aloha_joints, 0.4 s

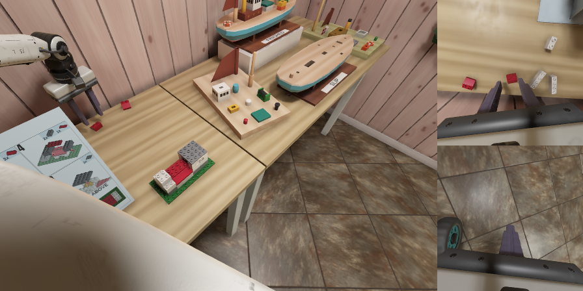R joints -16 9 9 28 -86 -3 -98, 73 -423 333, 19 -27 -94, -5 -96 26, 0. L joints 93 70 -122 54 -77 65 -115, 429 666 793, 1 10 -100, -99 13 0, 48. Torso joints 343. Base. Head 25 52. Camera 138 32 1305, 56 26 -79, 42 -91 0
[1.616, 1.226, -2.132, 0.948, -1.336, 1.126, -2.013, 0.37, -0.286, 0.155, 0.165, 0.489, -1.508, -0.056, -1.712, 0.00, 0.343, 0.000, 0.000, 0.000, 0.437, 0.907]

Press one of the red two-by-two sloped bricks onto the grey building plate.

[1.601, 1.218, -2.127, 0.922, -1.324, 1.117, -2.006, 0.37, -0.286, 0.155, 0.165, 0.489, -1.507, -0.056, -1.712, 0.00, 0.343, 0.000, 0.000, 0.000, 0.437, 0.907]
